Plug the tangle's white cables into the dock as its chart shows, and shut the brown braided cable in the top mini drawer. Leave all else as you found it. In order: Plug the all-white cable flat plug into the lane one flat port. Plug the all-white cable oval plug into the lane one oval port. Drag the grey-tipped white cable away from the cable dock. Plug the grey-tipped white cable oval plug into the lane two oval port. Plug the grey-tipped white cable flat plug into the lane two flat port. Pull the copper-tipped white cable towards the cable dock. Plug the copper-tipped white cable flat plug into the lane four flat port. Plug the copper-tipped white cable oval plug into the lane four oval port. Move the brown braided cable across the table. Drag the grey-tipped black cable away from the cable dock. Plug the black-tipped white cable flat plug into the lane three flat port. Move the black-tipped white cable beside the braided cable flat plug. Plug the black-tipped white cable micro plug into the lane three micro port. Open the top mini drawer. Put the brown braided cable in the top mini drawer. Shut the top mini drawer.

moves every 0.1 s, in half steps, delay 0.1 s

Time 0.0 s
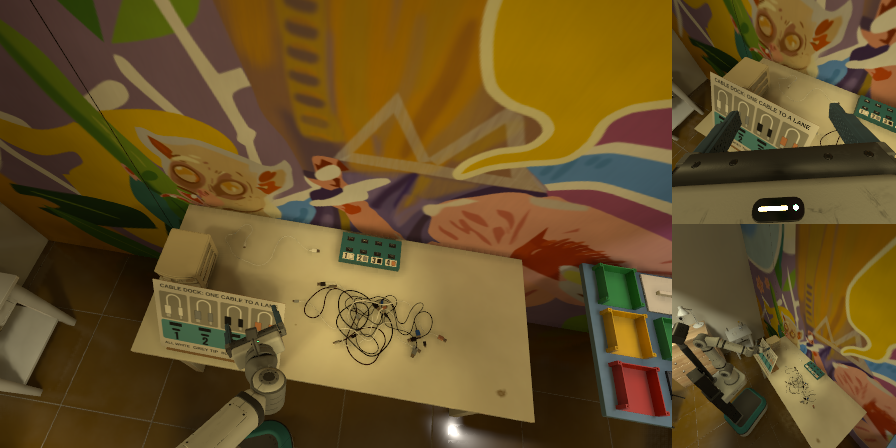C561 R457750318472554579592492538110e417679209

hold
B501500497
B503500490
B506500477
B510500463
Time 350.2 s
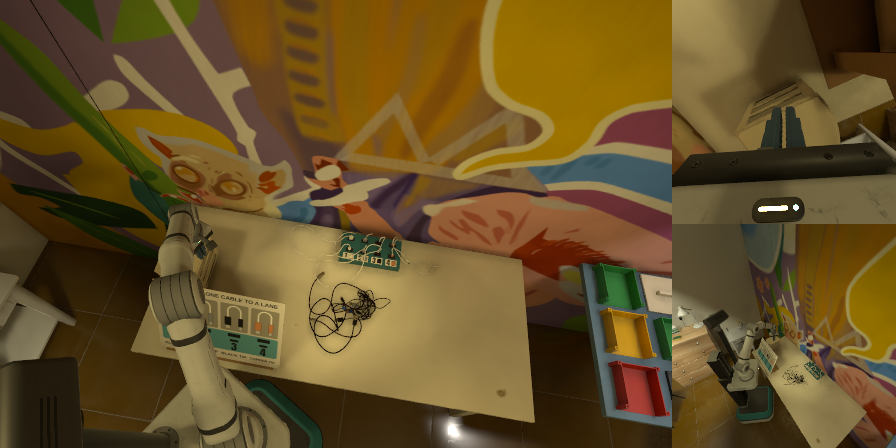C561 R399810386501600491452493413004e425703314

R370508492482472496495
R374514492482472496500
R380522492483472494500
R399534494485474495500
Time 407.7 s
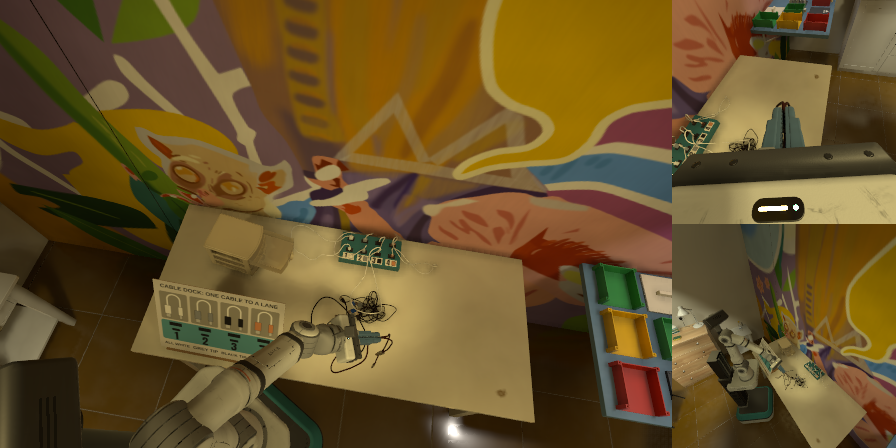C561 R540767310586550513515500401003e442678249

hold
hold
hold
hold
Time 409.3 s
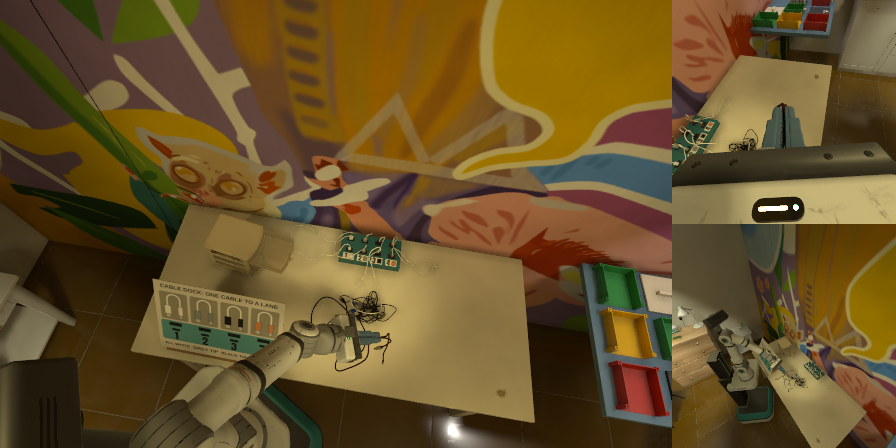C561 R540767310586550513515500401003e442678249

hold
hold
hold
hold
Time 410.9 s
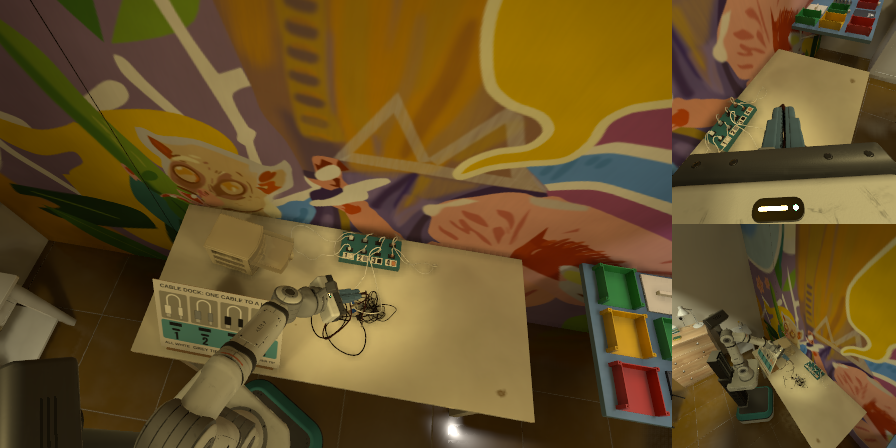C561 R525757340580552531536499407003e444678249

R427470606499474502500
R419474604499474502500
R414476600501472503500
R409480596501472503500
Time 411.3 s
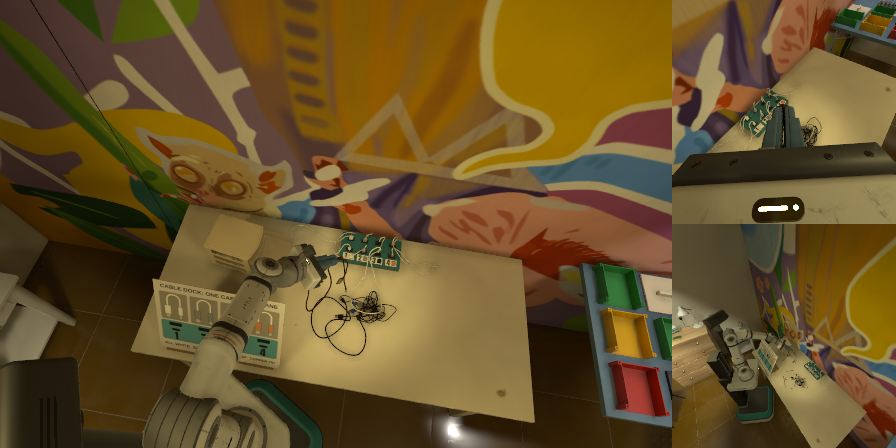C561 R508751362572553544553499415003e445678254

R404484590499474502500
R399488587499474502500
R397492580499474502500
R403494571499476502500
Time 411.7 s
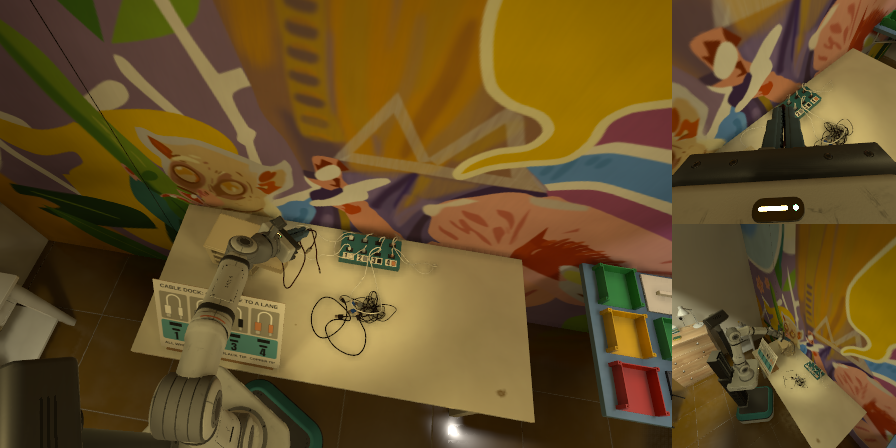C561 R487748381562554557568499427003e445679261

R411496563499478502500
R425496553501482503500
R437496544501484503500
R447498537499486502500
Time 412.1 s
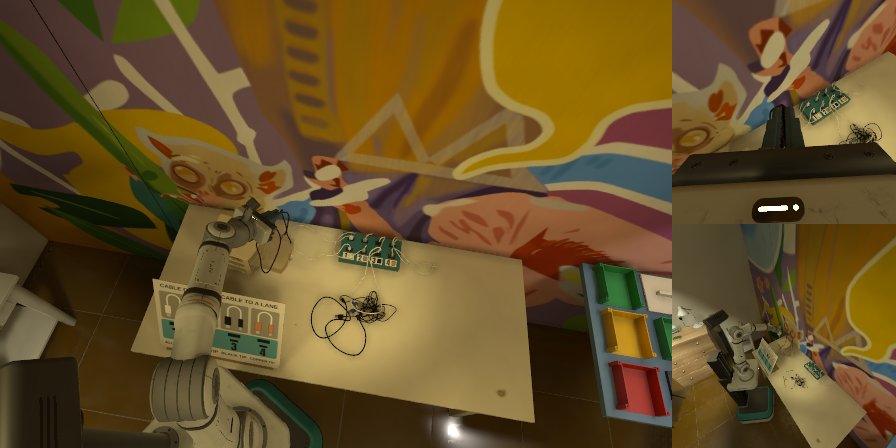C561 R468747394552555565578500438003e444680268

R458498530500490500500
R472498520500494500500
R481498513500496500500
hold
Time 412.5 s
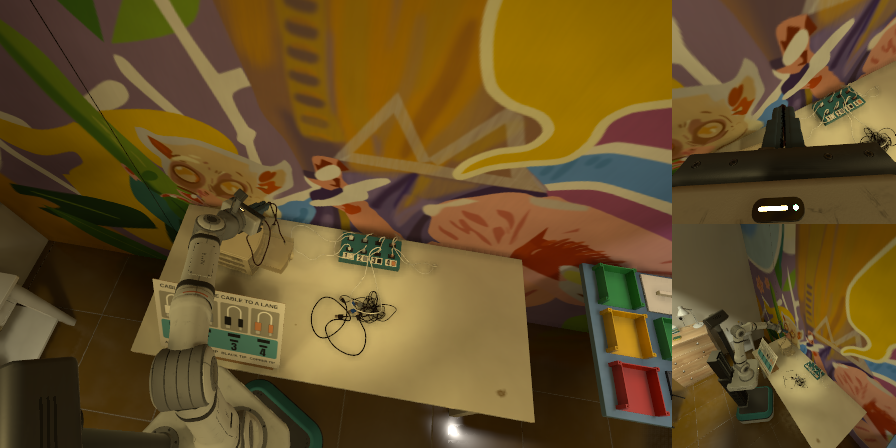C561 R460747400547556568582500443003e442680273

R497500501500498500500
hold
hold
hold
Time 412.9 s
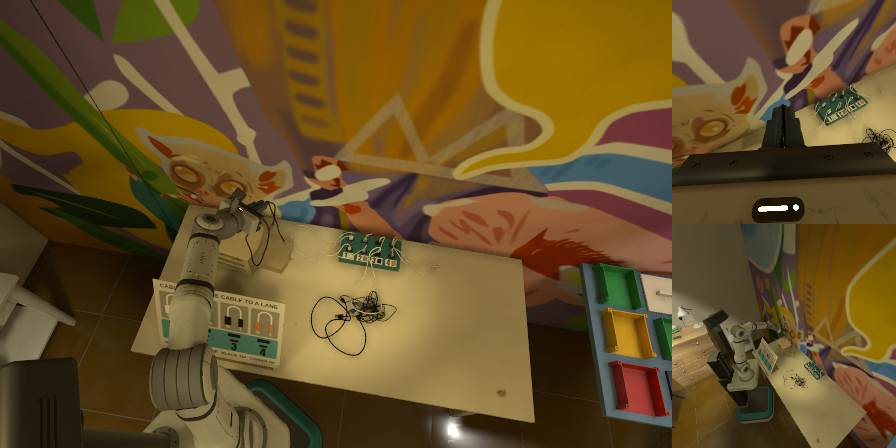C561 R459747400547556569583500444003e442681273

hold
hold
hold
hold
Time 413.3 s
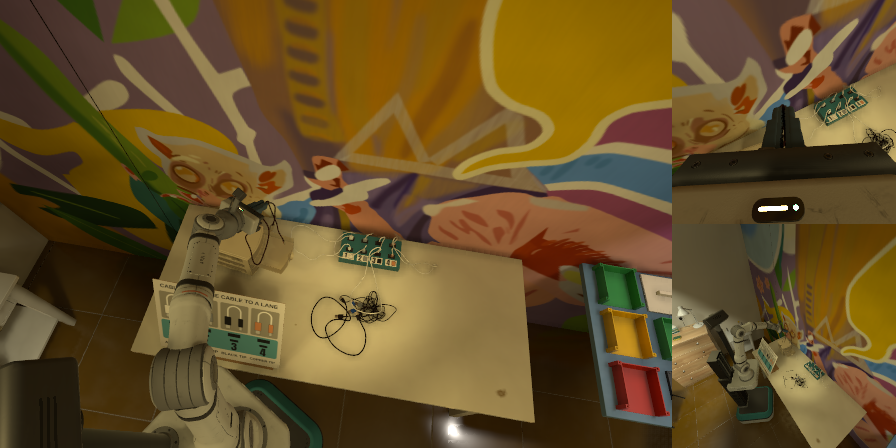C561 R459747400547556569583500444003e442681273

hold
hold
hold
hold
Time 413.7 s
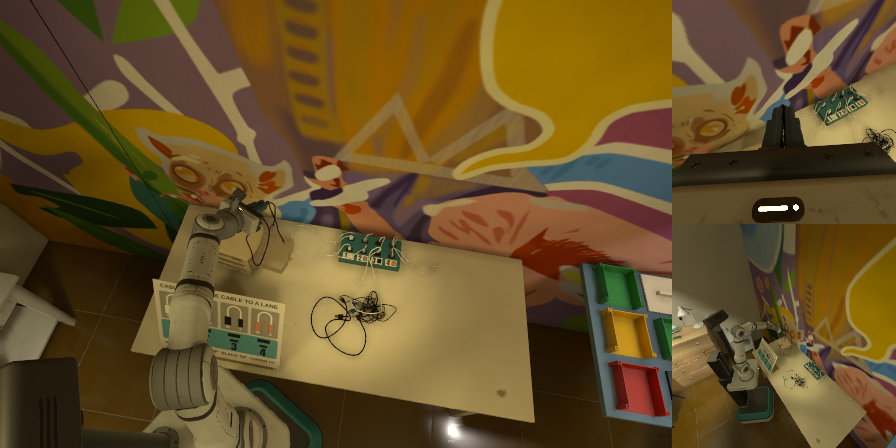C561 R459747400547556569583500444003e442681273

hold
hold
hold
hold
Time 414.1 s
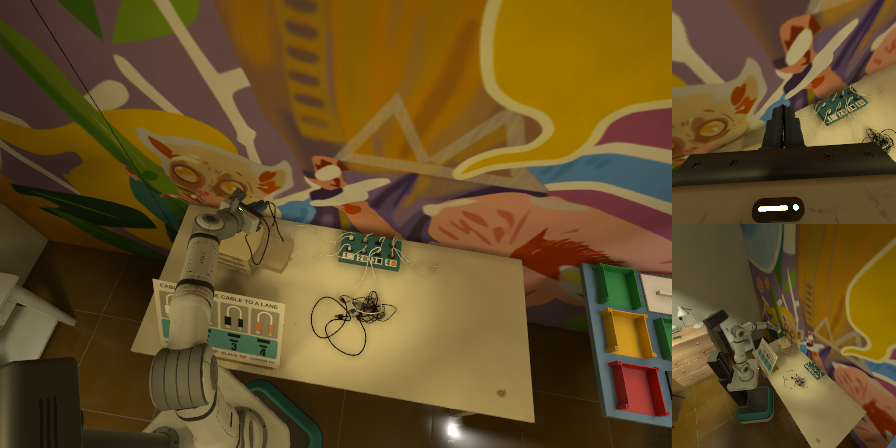C561 R459747400547556569583500444003e442681273

R501504503500502500500
R501508504500506500500
R499516510502508501500
R497524514503510499500
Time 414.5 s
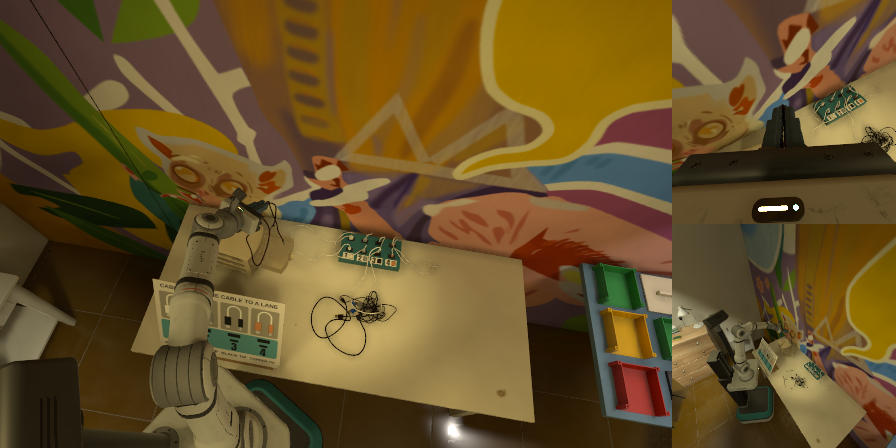C561 R459748401548556567581500442003e442681274

R501532517503514497500
R500538519503518497500
R503546518501520498500
R503550516501520498500
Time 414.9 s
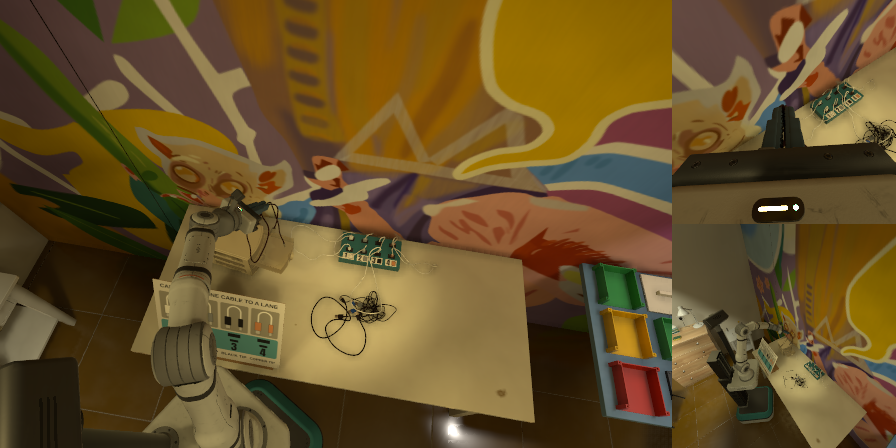C561 R459755404557554562574500433003e440683283

R509550511503522499500
R515550505500526500500
R522546499499530502500
R527542494497534503500
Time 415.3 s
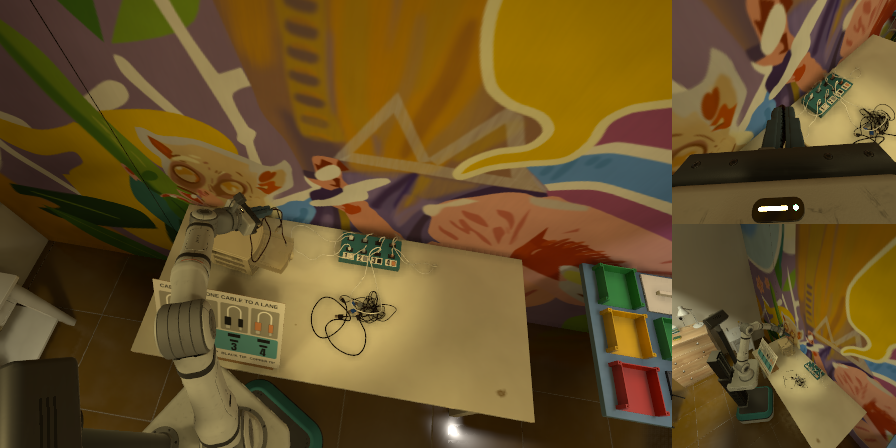C561 R462767406567554551560500420003e437688295

R532538492496538505500
R537536489496540505500
R538532487498538506500
R535528489497536508500
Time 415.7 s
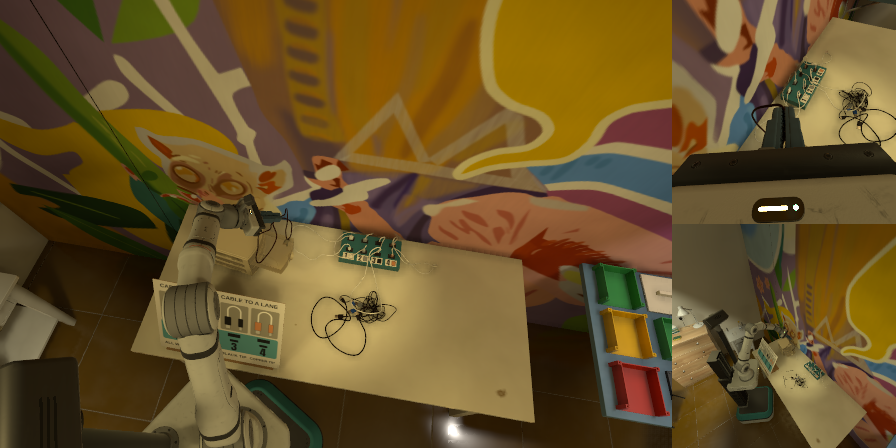C561 R469775405577557529536500407003e436695306

R528522491498530506500
R523518493499524504500
R515512494499518504500
R509506497501512503500
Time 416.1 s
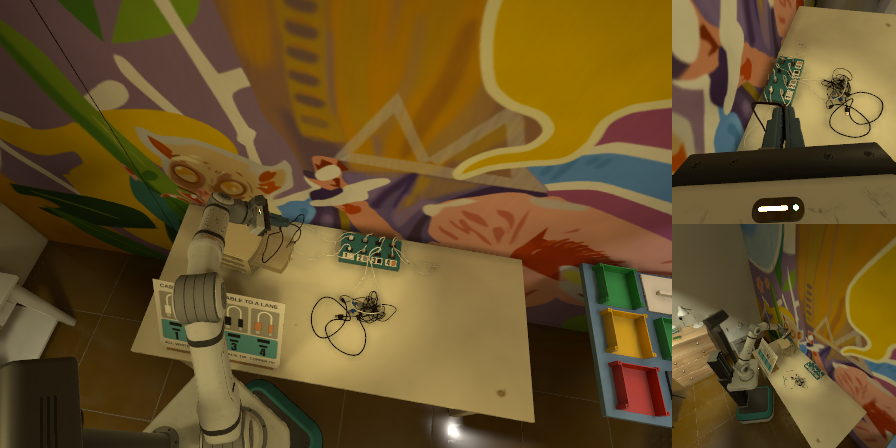C561 R475780403579561512515500401003e438700313

R505504497
R501500498500500500500
R500498500
hold
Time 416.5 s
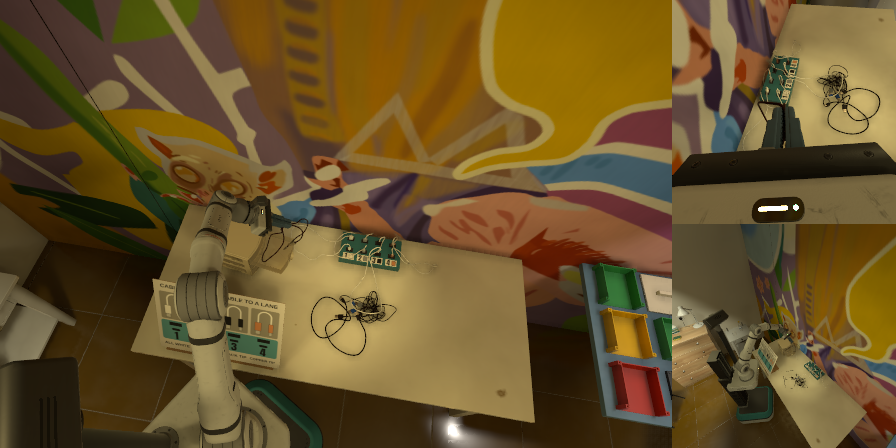C561 R476781402578561509512500401003e438701315

hold
hold
hold
hold
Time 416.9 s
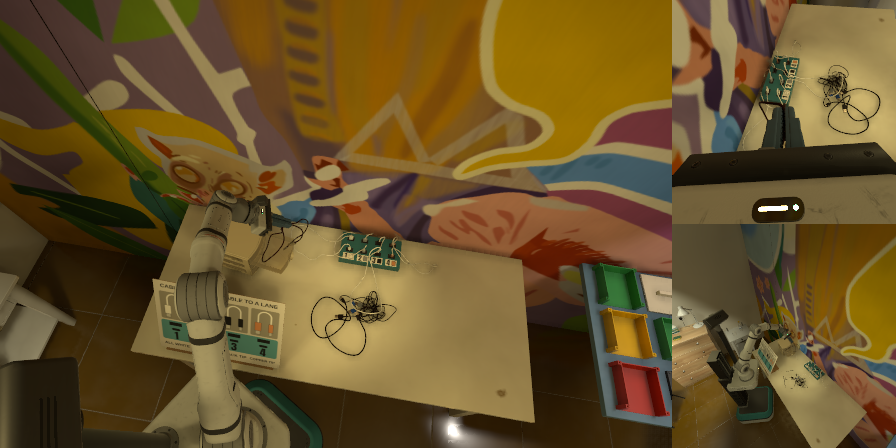C561 R476781402578561510512500401003e438701315

hold
R502504501500506500500
R504512501501514498500
R507522504500524494500
R510530508499534491500
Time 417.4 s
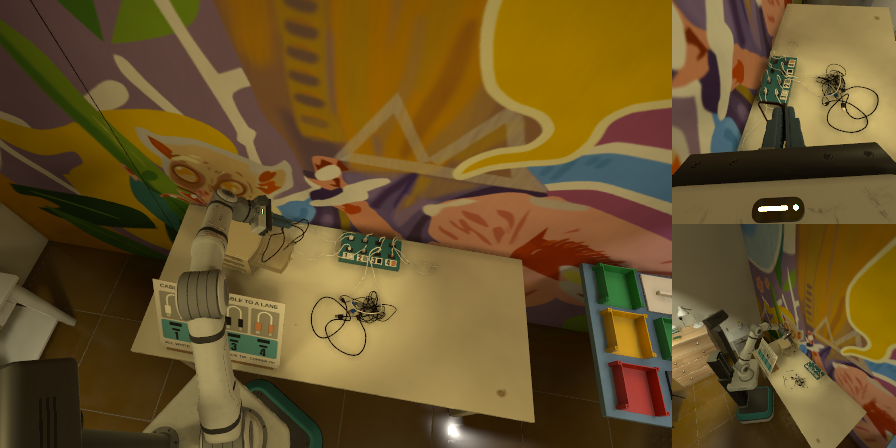C561 R476782403579561506507500400003e438703317

R515536511499544489500
R517542512497548489500
R515544511497550489500
R510542508497548491500
